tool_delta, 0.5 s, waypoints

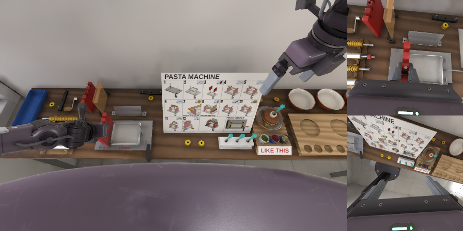R 277 331 259, 0 100 0, 94 0 34, 110. L -304 664 280, 1 87 49, 100 0 -1, 16. Base. Head 0 63. Camera 769, 0 89 45, 100 0 0

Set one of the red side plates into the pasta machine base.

R500500500500500500500 L499501503500500501484 B500500500
